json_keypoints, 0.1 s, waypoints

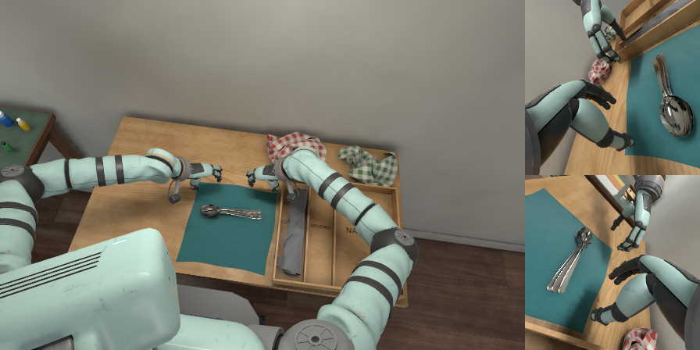R 490 -112 87, 0 0 -100, 20 98 0, 55, tips 12 5 104, 18 73 106, 4 73 105. L 480 55 77, 4 -4 -100, -58 81 -6, 57, tips 12 -5 104, 18 -74 106, 3 -74 105. Base. Camera 52 -138 985, 47 3 -88, 14 -99 3
{"right": {"points": [489.8, -112.2, 206.7, 482.5, -148.7, 86.6, 497.7, -74.9, 86.8], "thumb": [12.4, 5.3, 104.3], "index": [17.6, 73.4, 105.7], "middle": [3.5, 73.1, 105.2]}, "left": {"points": [476.0, 60.4, 196.8, 457.9, 86.2, 74.8, 502.8, 24.2, 79.1], "thumb": [12.4, -4.7, 104.1], "index": [18.1, -73.9, 105.6], "middle": [3.0, -73.9, 105.0]}, "base": [0.0, 0.0, 0.000]}

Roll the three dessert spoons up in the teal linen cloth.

{"right": {"points": [492.4, -108.4, 202.3, 485.9, -147.8, 82.1, 499.1, -68.3, 82.4], "thumb": [12.5, 2.6, 104.3], "index": [17.5, 75.2, 105.7], "middle": [3.5, 76.0, 105.2]}, "left": {"points": [482.9, 60.5, 195.2, 466.8, 91.3, 73.4, 505.8, 20.4, 77.2], "thumb": [12.4, -2.2, 104.1], "index": [18.1, -76.7, 105.6], "middle": [3.0, -76.7, 105.1]}, "base": [0.0, 0.1, 0.000]}
